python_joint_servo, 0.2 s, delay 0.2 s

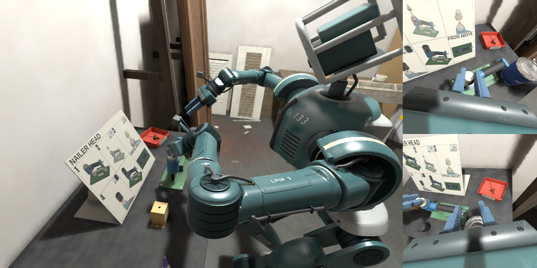R joints 63 79 -56 133 -117 60 39, 464 -256 845, 71 24 -67, 33 -94 1, 40. L joints 94 28 -101 116 -137 53 69, 490 -36 789, 60 -47 -65, -62 -78 0, 20. Torso joints 184. Base. Camera 340 617 1271, 6 -85 -52, -99 -11 5
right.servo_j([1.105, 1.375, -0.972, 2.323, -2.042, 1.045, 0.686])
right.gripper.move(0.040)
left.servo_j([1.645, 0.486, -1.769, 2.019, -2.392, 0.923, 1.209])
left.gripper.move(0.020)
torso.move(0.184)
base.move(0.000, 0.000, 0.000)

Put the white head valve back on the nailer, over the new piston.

left.servo_j([1.642, 0.486, -1.770, 2.020, -2.397, 0.923, 1.210])
left.gripper.move(0.063)
